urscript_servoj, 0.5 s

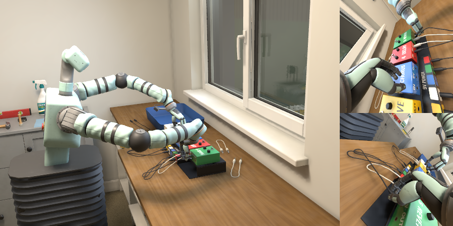R joints 69 57 -52 66 143 -96 -50, 574 -254 87, -1 0 -100, -12 99 0, 5, tips 14 29 104, 20 46 105, 6 47 105. L joints 106 37 -95 72 116 -43 13, 629 -15 147, 0 0 -100, -60 80 0, 20, tips 13 -23 105, 20 -56 105, 5 -56 105. Torso joints 186. Base. Camera 36 -1796 804, 28 92 -29, 95 -31 -5
servoj([1.2094, 0.9940, -0.9074, 1.1580, 2.4936, -1.6780, -0.8780]) # right
rq_move(240) # right
set_thumb([0.014, 0.029, 0.104]) # right
set_index([0.020, 0.046, 0.105]) # right
set_middle([0.006, 0.047, 0.105]) # right
servoj([1.8550, 0.6379, -1.6630, 1.2497, 2.0214, -0.7522, 0.2216]) # left
rq_move(192) # left
set_thumb([0.013, -0.023, 0.105]) # left
set_index([0.020, -0.056, 0.105]) # left
set_middle([0.005, -0.056, 0.105]) # left
set_torso([0.186])
set_base([0.000, 0.000, 0.0000])

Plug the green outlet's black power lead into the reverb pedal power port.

servoj([1.2514, 0.9421, -0.9201, 1.0513, 2.5038, -1.7315, -0.8942]) # right
rq_move(255) # right
set_thumb([0.015, 0.048, 0.097]) # right
set_index([0.018, 0.037, 0.102]) # right
set_middle([0.004, 0.037, 0.100]) # right
servoj([1.8524, 0.6352, -1.6610, 1.2434, 2.0248, -0.7544, 0.2168]) # left
rq_move(193) # left
set_index([0.021, -0.055, 0.105]) # left
set_base([0.000, 0.000, -0.0001])
